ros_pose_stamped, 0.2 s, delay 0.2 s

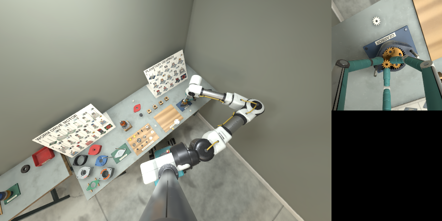R 458 -363 78, 3 3 -100, 59 81 4, 16, tips 0 -14 199, 12 7 200, -13 7 199. Base. Camera 84 -29 1013, 34 -11 -93, -33 -94 0
pose: {position: {x: 0.4582, y: -0.3633, z: 0.0778}, orientation: {x: 0.309, y: 0.951, z: 0.019, w: 0.010}}
gripper: {position: 0.0157}
thumb: {thumb_x: 0.0000, thumb_y: -0.0145, thumb_z: 0.1992}
index: {index_x: 0.0120, index_y: 0.0065, index_z: 0.1997}
middle: {middle_x: -0.0126, middle_y: 0.0074, middle_z: 0.1989}
base: {forward: 0.0000, left: 0.0000, turn_left: 0.000}

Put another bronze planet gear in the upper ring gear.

pose: {position: {x: 0.4589, y: -0.3638, z: 0.0743}, orientation: {x: 0.315, y: 0.949, z: 0.016, w: 0.001}}
gripper: {position: 0.0009}
thumb: {thumb_x: 0.0000, thumb_y: -0.0106, thumb_z: 0.1981}
index: {index_x: 0.0057, index_y: 0.0020, index_z: 0.1979}
middle: {middle_x: -0.0080, middle_y: 0.0051, middle_z: 0.1972}
